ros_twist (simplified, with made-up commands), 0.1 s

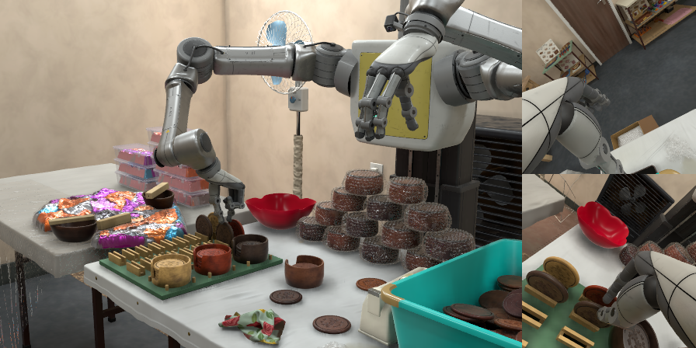R 461 -283 97, 0 0 -100, -100 8 0, 1, tips 16 38 135, 17 63 136, 7 47 80, -11 43 71. L 698 363 425, 0 0 -100, -100 0 0, 104, tips 9 10 133, 25 -112 135, 6 -113 135, -11 -113 131. Base. Camera 1540 912 560, -70 -69 -21, -70 71 0

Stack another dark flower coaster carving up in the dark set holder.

right_twist: {linear: {x: -0.003, y: -0.003, z: -0.052}, angular: {x: -0.01, y: 0.04, z: 0.09}}
right_gripper: {position: 0.000}
right_thumb: {thumb_x: -0.005, thumb_y: -0.031, thumb_z: 0.001}
right_index: {index_x: -0.004, index_y: -0.028, index_z: 0.001}
right_middle: {middle_x: 0.000, middle_y: 0.000, middle_z: 0.000}
right_ring: {ring_x: 0.000, ring_y: 0.000, ring_z: 0.000}
left_twist: {linear: {x: 0.003, y: -0.001, z: -0.002}, angular: {x: 0.00, y: 0.00, z: 0.00}}
left_gripper: {position: 0.104}
left_thumb: {thumb_x: 0.000, thumb_y: 0.000, thumb_z: 0.000}
left_index: {index_x: 0.000, index_y: 0.000, index_z: 0.000}
left_middle: {middle_x: 0.000, middle_y: 0.000, middle_z: 0.000}
left_ring: {ring_x: 0.000, ring_y: 0.000, ring_z: 0.000}
cmd_vel: {linear: {x: 0.000, y: 0.000}, angular: {z: 0.00}}
